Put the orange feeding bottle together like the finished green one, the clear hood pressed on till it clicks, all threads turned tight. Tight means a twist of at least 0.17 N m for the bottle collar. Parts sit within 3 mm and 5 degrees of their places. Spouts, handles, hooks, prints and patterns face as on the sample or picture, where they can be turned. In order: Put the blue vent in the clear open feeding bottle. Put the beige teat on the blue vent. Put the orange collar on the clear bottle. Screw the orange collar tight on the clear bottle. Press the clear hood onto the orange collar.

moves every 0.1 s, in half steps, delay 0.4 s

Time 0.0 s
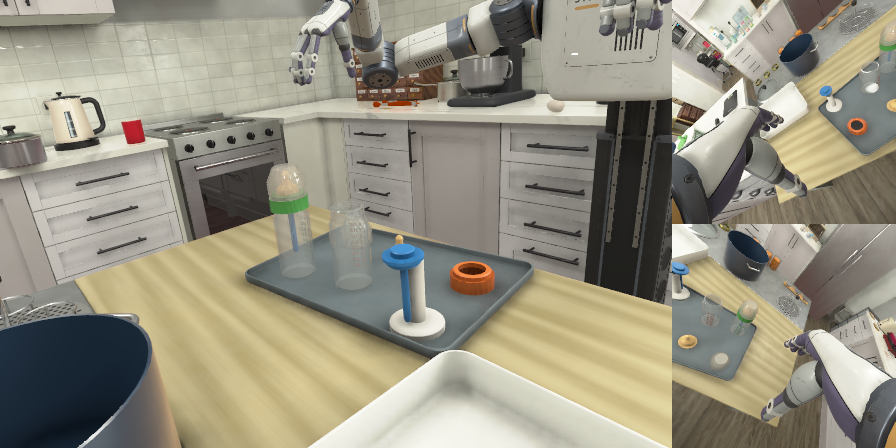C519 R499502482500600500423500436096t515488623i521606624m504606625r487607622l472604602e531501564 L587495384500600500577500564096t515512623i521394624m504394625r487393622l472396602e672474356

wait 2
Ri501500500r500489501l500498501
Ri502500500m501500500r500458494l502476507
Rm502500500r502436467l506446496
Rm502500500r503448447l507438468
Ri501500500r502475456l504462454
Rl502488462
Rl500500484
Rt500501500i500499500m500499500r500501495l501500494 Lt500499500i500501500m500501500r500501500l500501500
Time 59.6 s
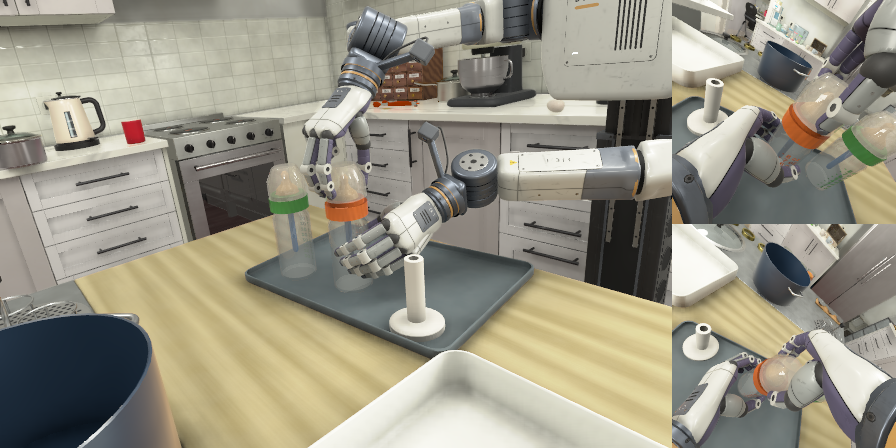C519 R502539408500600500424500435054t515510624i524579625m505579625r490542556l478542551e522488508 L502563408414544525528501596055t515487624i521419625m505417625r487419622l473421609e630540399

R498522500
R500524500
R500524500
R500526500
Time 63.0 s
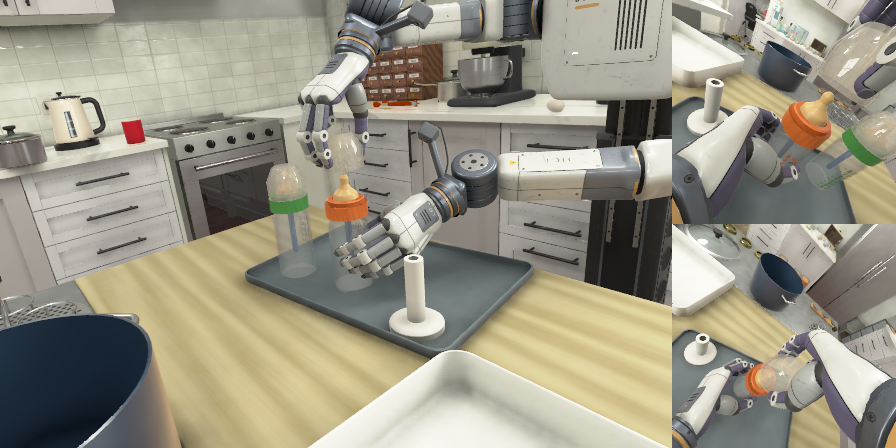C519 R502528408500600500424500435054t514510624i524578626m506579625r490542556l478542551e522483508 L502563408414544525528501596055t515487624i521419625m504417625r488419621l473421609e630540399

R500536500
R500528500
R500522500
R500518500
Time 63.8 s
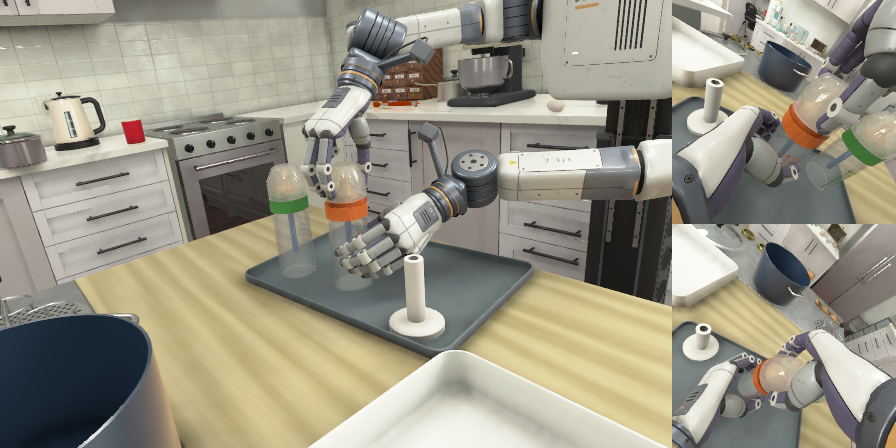C519 R502540408500600500424500435054t514510624i525579626m506579625r490542556l478541551e522488508 L502563408414544525528501596055t515487624i521419625m504417625r488419621l473421609e630540399

R500530502
hold
hold
R498520500
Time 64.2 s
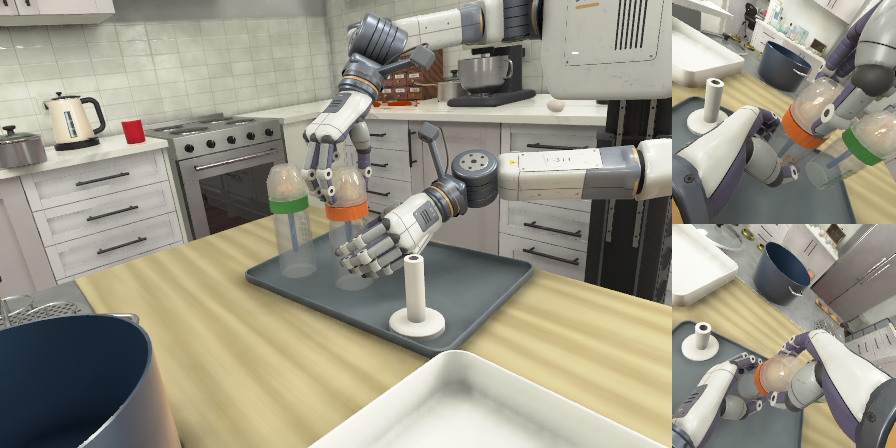C519 R502541408499600499424499435054t514510624i524578626m506579624r490542556l478541551e522489508 L503563408414544525528501596055t515487624i521419625m504417626r488419621l473421609e630540399

R498512500
R500506500
R500500502
R500498502
R500496500
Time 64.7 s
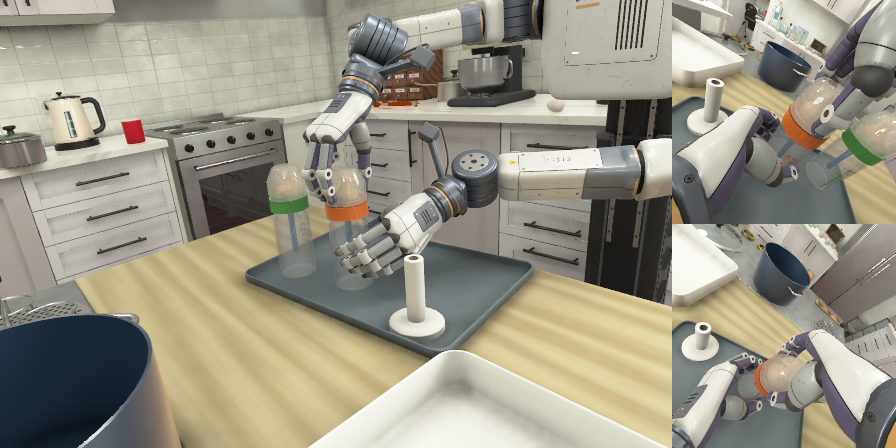C519 R502541408500600499424499435054t514510624i524578625m506579624r490542556l478541551e522489508 L502563408414544525528501596055t515487624i521419625m504417626r488419621l473421609e630540399

hold
R500498500
hold
hold
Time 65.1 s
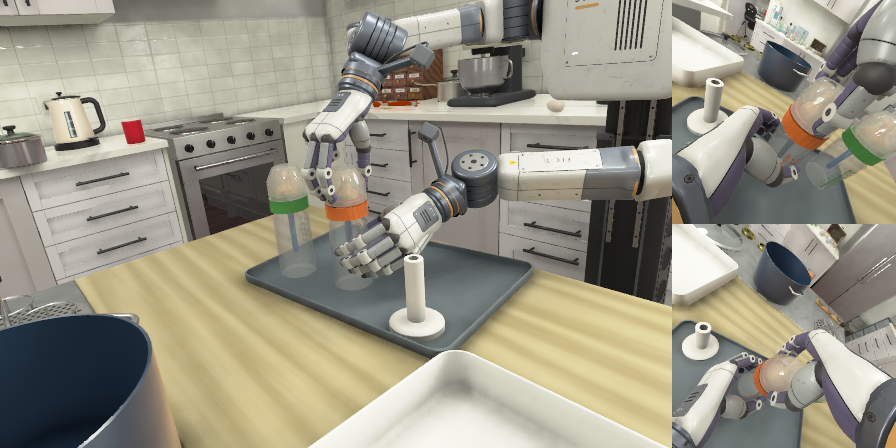C519 R502540408500600500424500435054t514510624i525578626m506579625r490542556l478541551e522489508 L502563408414544525528501596055t515487624i521419625m504417626r488419621l473421609e630540399

R500490500t504538491i498483496m500482495
R500478500t504540491i498482496m500481495
R500460500
R500452500 Lm501511498
R500456500
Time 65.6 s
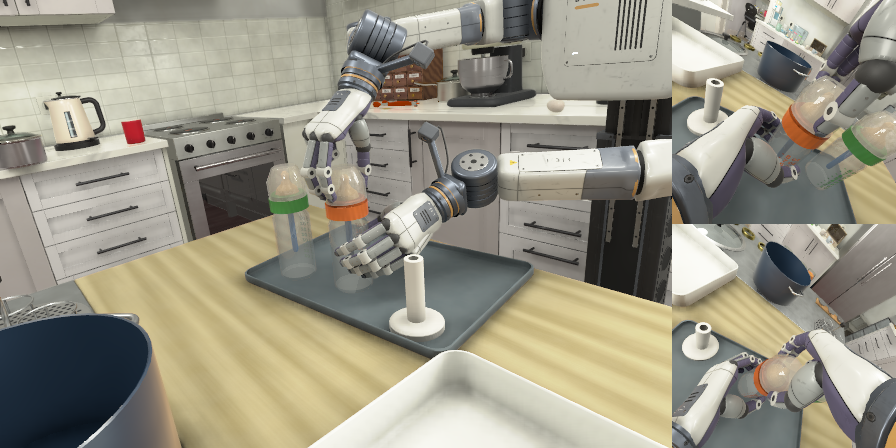C519 R502540408500600500424500435054t514510624i525578626m506579625r490542556l478541551e522488508 L502563408414544525528501596055t515487624i521419625m504417626r488419621l473421609e630540399

R500468500
R500484500
hold
hold
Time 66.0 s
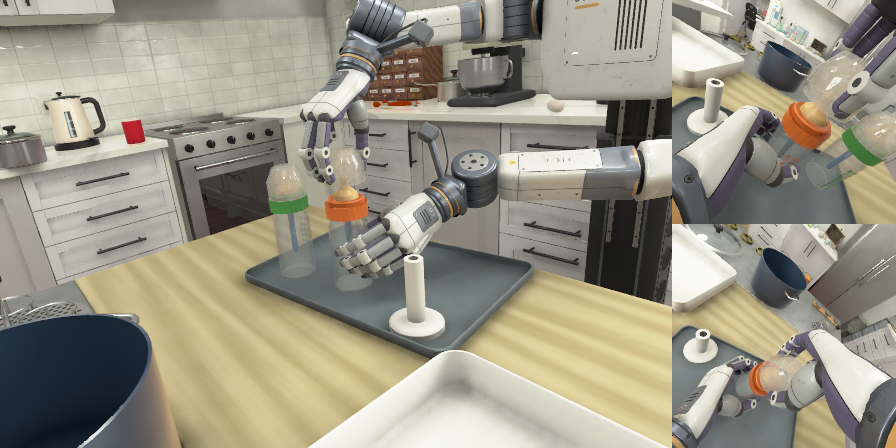C519 R502531408500600500424500435053t514510624i525578625m506579625r490542556l478541551e522484508 L502563408414544525528501596055t515487624i521419625m504417626r488419621l473421609e630540399

R500514500
R500530500
R500540500
R498538500
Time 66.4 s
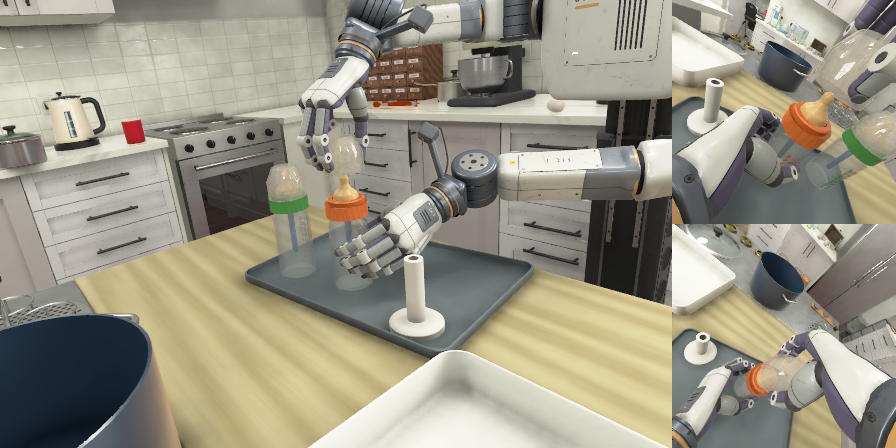C519 R502529408500600500424500435053t514510624i525578625m506579625r490542556l478541551e522483508 L502563408414544525528501596055t515487624i521419625m505417626r488419621l473421609e630540399

R500532500
R500528500
R500524500
R500522500
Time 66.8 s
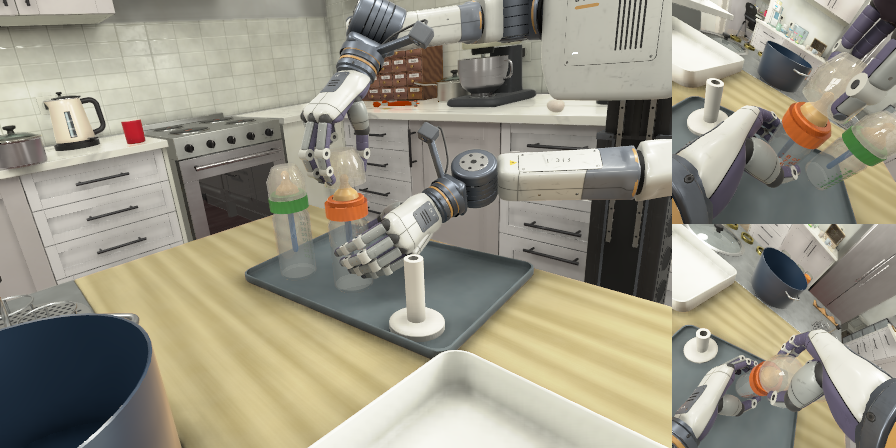C519 R502536408500600500424500435053t514510624i525578625m506579625r490542556l478541551e522486508 L502563408414544525528501596055t515487624i521419625m505417626r488419621l473421609e630540399

R500520500
R500520500
R500528500
R500534500 Lt501475496i499514498m500508498r500503500
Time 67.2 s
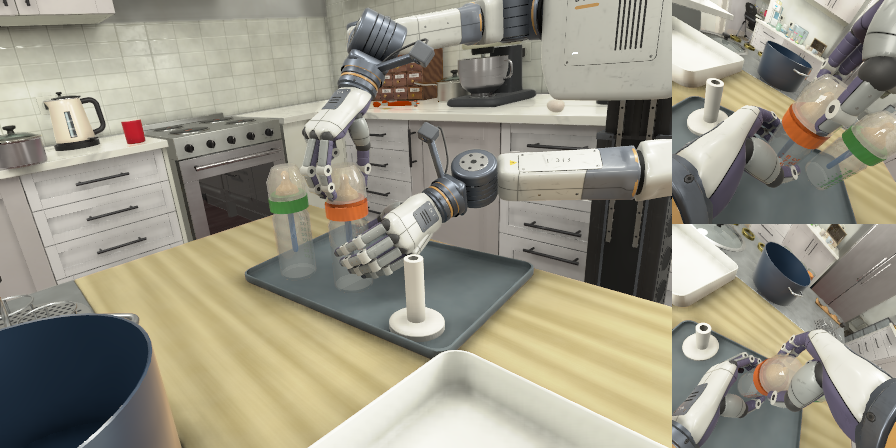C519 R502540408500600500424500435053t514511624i525579625m506579625r490542556l478541551e522489508 L502563408414544525528501596055t515487624i521419625m505417626r488419621l473421609e630540399

R500540500 Lt500492500i500505500m500503500r500501500
R500546502 Lt500501500i500499500m500499500r500499500l500499500
R499550502 Lt500503500i500497500m500497500r500497500l500496500
R499554502 Lt500505500i500496500m500496500r500495500l500495500
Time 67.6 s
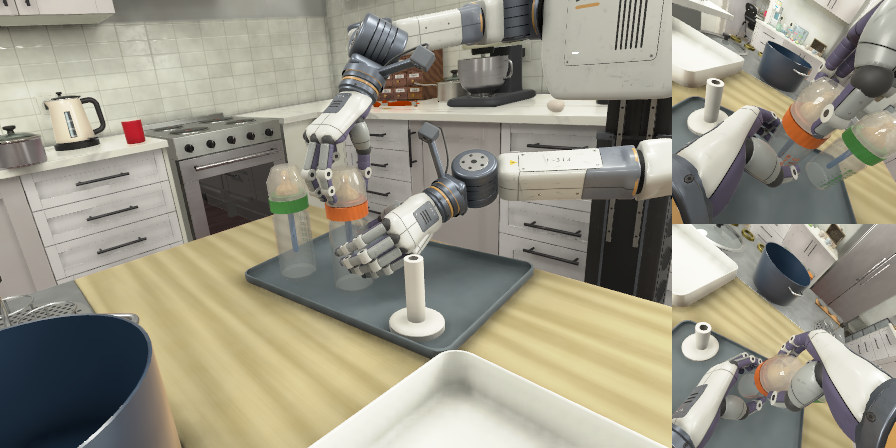C519 R502541408499600499424499435053t514510624i525578625m506579624r490542556l478541551e522489508 L503563408414544525528501596055t515487624i521419625m504417626r488419622l473421609e630540399

R500552502 L496502499502500500500t500513500i500490500m500489500r500489500l500487499
R500552502 Lt500509500i500489500m500490499r500492500
Lt500505500i500495500m500496499
Li500501500m500503500l500498499
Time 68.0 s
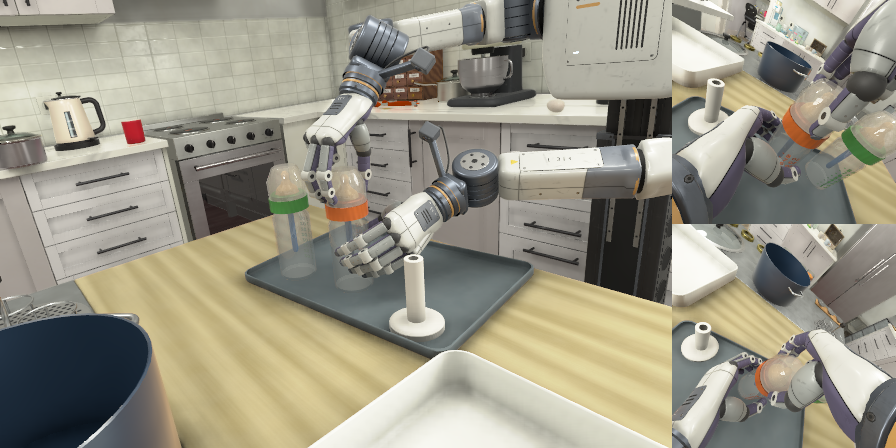C519 R502542408499600498424498435053t514510624i525577625m506578624r490542556l478541551e523490508 L503563409413543525528501596064t515492624i521413625m504412626r488415622l472417609e630540399

L495506495t500499500
R499542502 Li500502500m500503500
R499528502
R499516502
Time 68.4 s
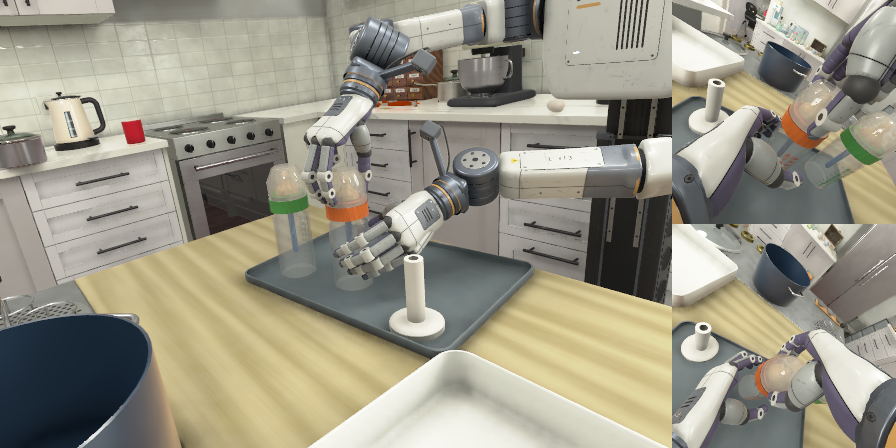C519 R502542408499600498424498435053t514510624i525577625m506578624r490542556l478541551e523490508 L503563409413543525528500596078t515499624i521406625m504406625r488408622l472407608e630540399

R500506502
R500500502
R500496502
R500494502
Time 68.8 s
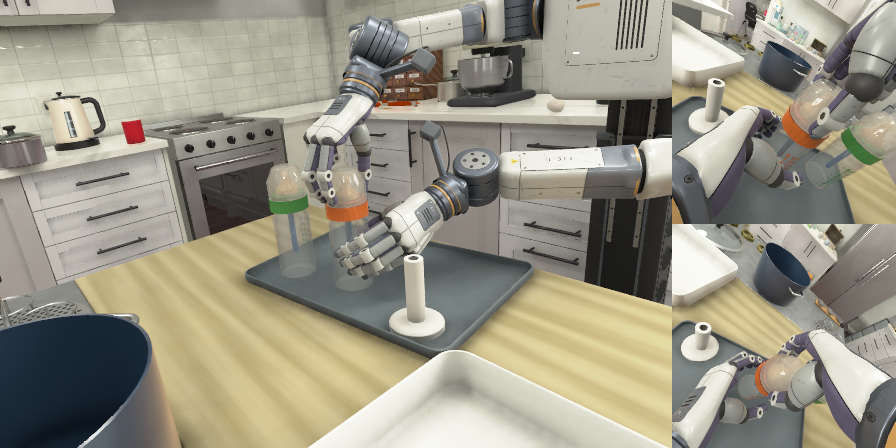C519 R502541408499600499424499435053t514510624i525578625m506578624r490542556l478541551e523489508 L503563408414544525528500596075t515498624i521408625m504409625r488408622l473410609e630540399

R502490501
R500490500
hold
R500498500
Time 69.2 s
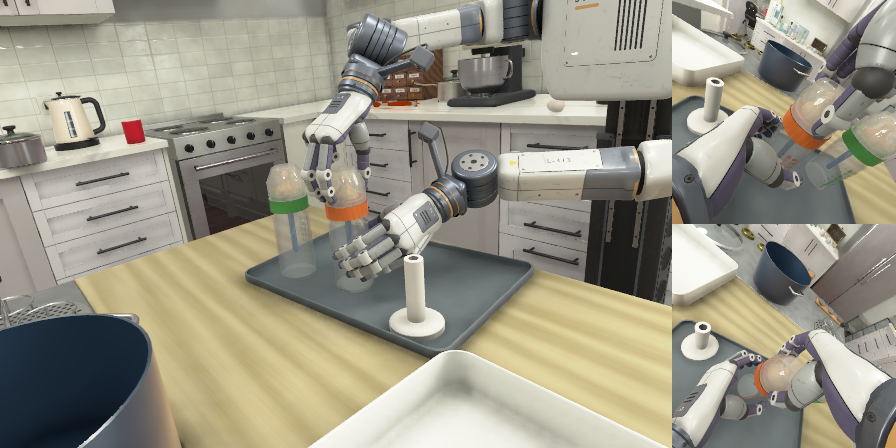C519 R502541408500600500424500435053t514510624i525578625m506579625r490542556l478541551e522489508 L502563408414544525528500596075t515498624i521408625m504409625r488408622l473410609e630540399

hold
hold
hold
R500502500500500506500
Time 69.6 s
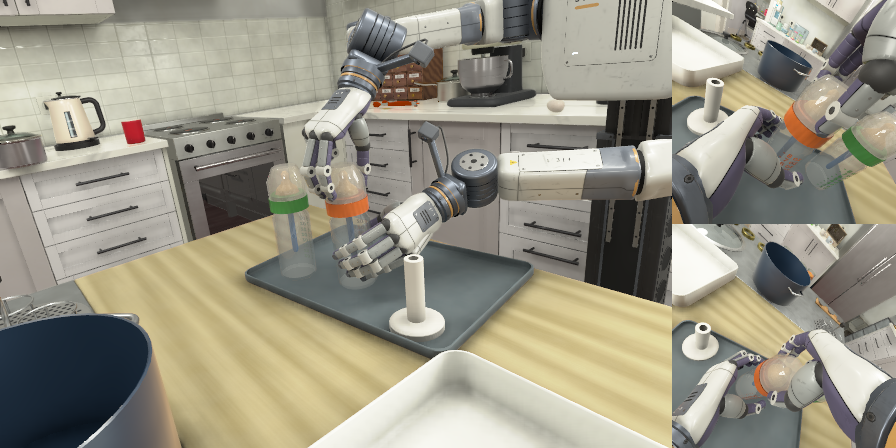C519 R502540408500600500424500435053t514510624i525578625m506579625r490542556l478541551e522488508 L502563408414544525528500596075t515498624i521408625m504409625r488408622l473410609e630540399

R502504500499500513500
R502508500
R502508500500500506500t502531494i498486498m500485496
R500506500500500502500t500511499i499495499m500495499
Rt500499500i500501500m500501500
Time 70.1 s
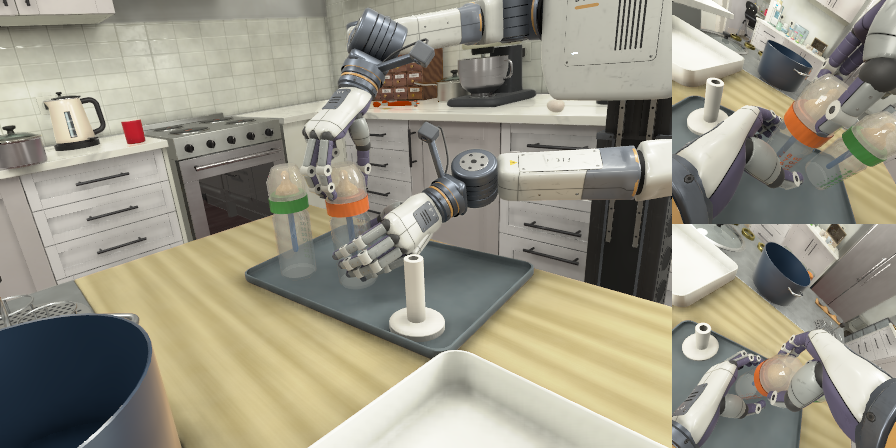C519 R502540408498600500424498435053t514510624i525578625m506579625r490542556l478541551e522488508 L502563408414544525528500596075t515498624i521408625m504409625r488408622l473410609e630540399

Rt500497500i500503500m500503500
Rt500495500i500505500m500505500
Rt501489499i499514500m500514500r500499502l500499501
Rt501493500i499511500m501512500r500498506l501498505
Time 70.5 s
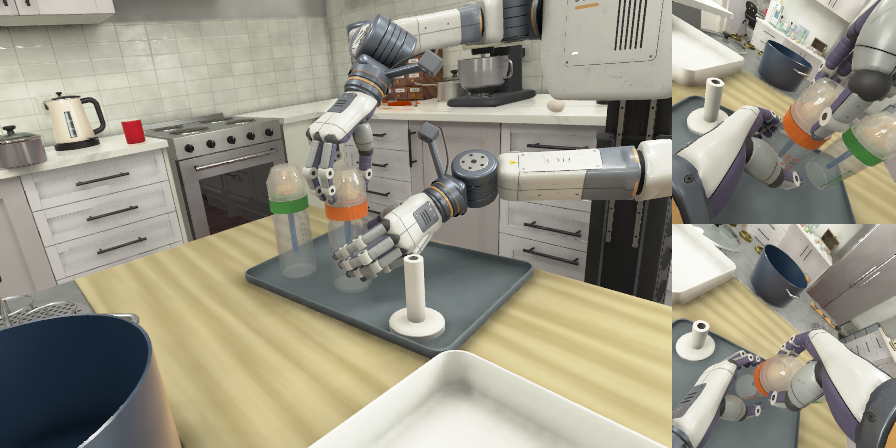C519 R502541408494600500424495435055t514509624i525579625m505579625r490542556l478541551e522489508 L502563408414544525528500596075t515498624i521408625m504409625r488408622l473410609e630540399

Rt501497500i499507500m501507500r500500505l500499504
Rt500502500m501500500r500499503l500499503 Lt500503500i500496500m500496500r500496500l499493498
Rt500502500r500500502l500500502
Rr500500502 Lt500503500i500497500
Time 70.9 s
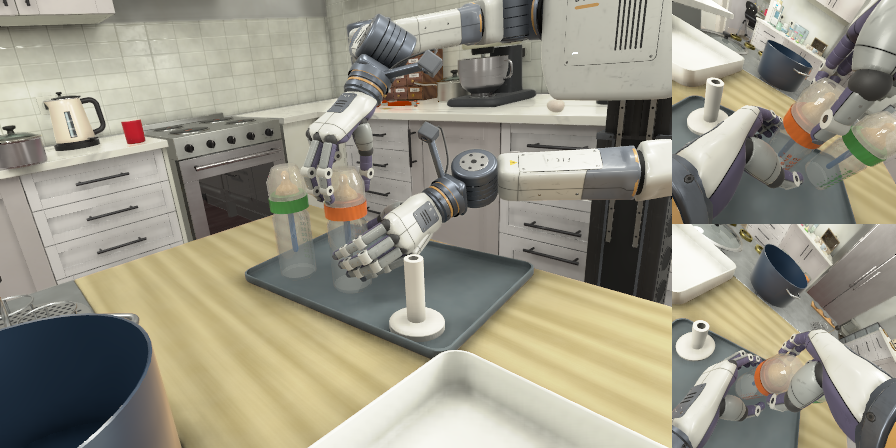C519 R502541408494600500424495435073t514501624i525589625m506589625r490542557l478541552e522489508 L502563408414544525528500596075t515498624i521408625m504409625r488408622l473410609e630540399

Rr500501503l501500502
Rr500500502
Rr500500502l500500502
hold
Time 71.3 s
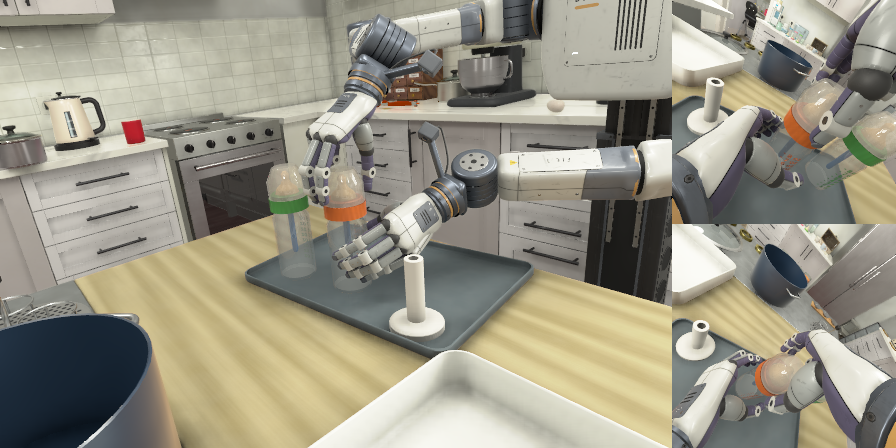C519 R502541408494600500424495435076t515501624i524592625m507592625r490541562l478540556e522489508 L502563408414544525528500596081t515501624i521405625m504405625r487404622l472404607e630540399

R500490500r500499501l500500501 L510494498
R500476500r500499501 L523488492
R500450500 L544478487e536502462
R502428500e499460502 L560470483e550502452
R502416500 L567466481e558500450
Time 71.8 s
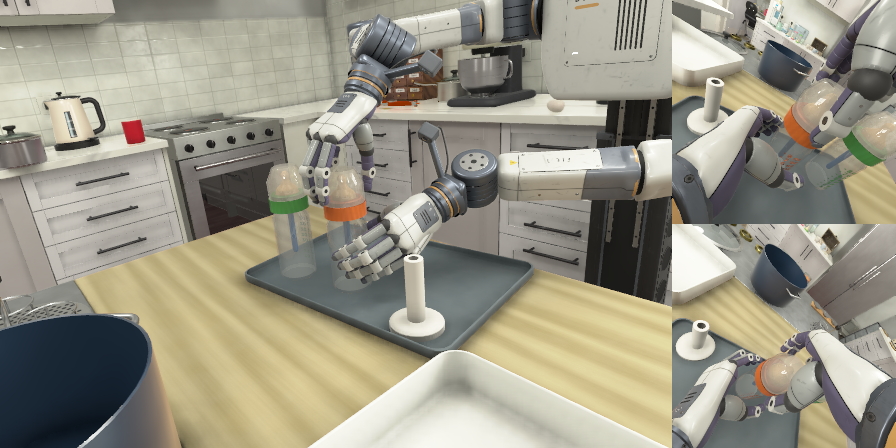C519 R502541408494600500424495435076t515501624i524592625m507592625r490541565l478540559e522488508 L502563408414544525528500596082t515502624i521405625m504405625r487404622l472403606e631540398

R502418501 L565466481e557498457
R500438502 L552474487
R498460500 L535482491
R498482500 L517492496
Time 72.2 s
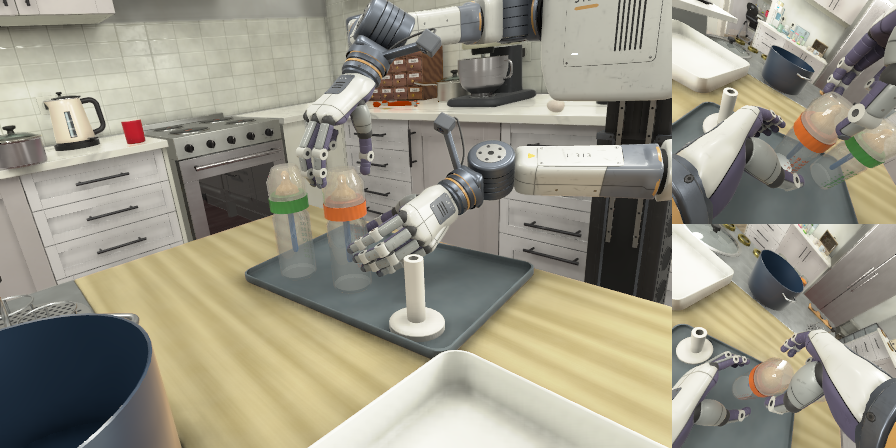C519 R502530408494600500424495435076t515501624i524592625m507592625r490540566l478539559e522482508 L512558405414544525528500596082t515502624i521405625m504405625r487404622l472403606e640541390

L505496497
hold
hold
hold
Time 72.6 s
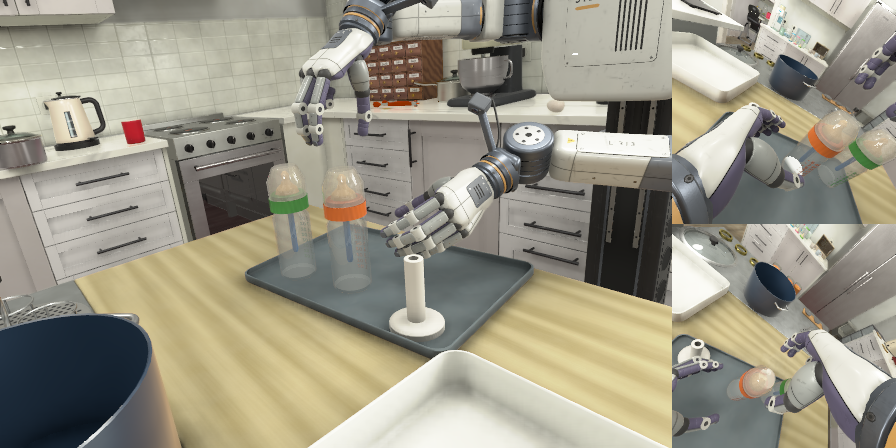C519 R502519408494600500424495435076t515501624i524592625m507592625r490540566l478539559e522477508 L521553403414544525528500596082t515502624i521405625m504405625r487404622l472403606e647540385

hold
hold
hold
hold
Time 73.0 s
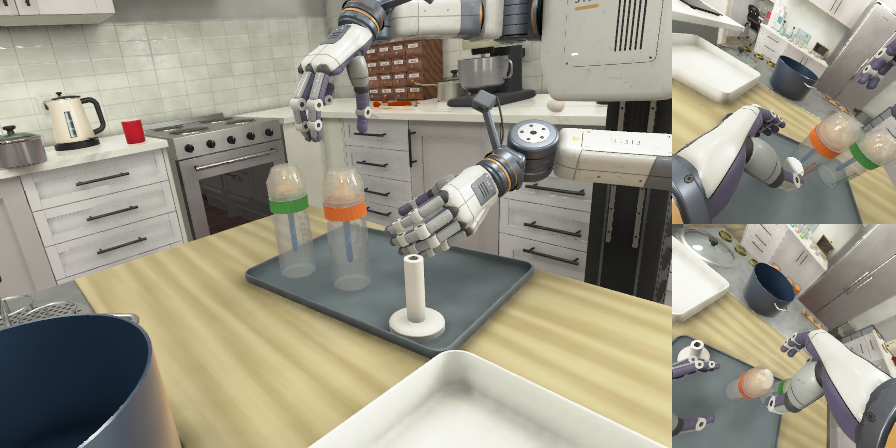C519 R502518408494600500424495435076t515501624i524592625m507592625r490540566l478539559e522477508 L522553403414544525528500596082t515502624i521405625m504405625r487404622l472403606e647540385

hold
hold
hold
hold
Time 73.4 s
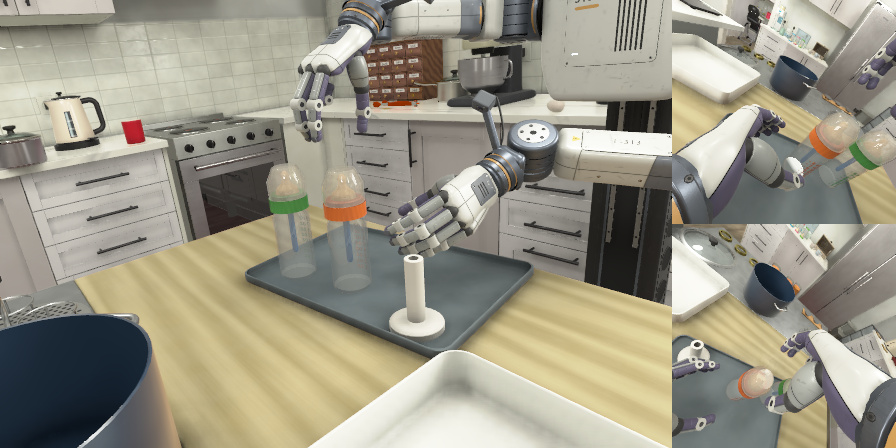C519 R502519408494600500424495435076t515501624i524592625m507592625r490540566l478539559e522477508 L522553403414544525528500596082t515502624i521405625m504405625r487404622l472403606e647540385

done
